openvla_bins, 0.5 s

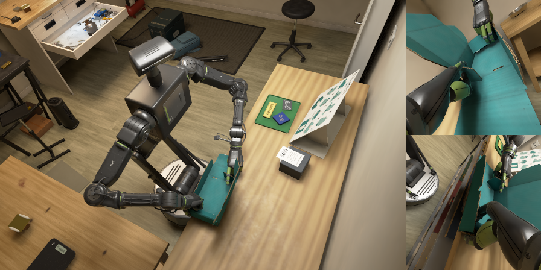R -43 355 1309, 17 78 61, 67 -54 51, 44, tips 16 20 124, 21 78 127, 4 80 128, -10 40 63, -22 40 57. L 148 206 1438, 4 85 53, 16 -53 83, 0, tips 22 -86 81, 26 -140 100, 6 -40 64, -10 -38 58, -22 -38 54. Base. Camera 2138, -11 -60 -79

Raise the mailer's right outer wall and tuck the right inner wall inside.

128 128 128 128 128 128 131 128 133 127 128 130 128 128 132 128 128 128 128 128 128 128 128 128 128 128 128 128 0 128 128 128 128 128 128 128 128 128 128 128 128 128 128 128 128 128 128
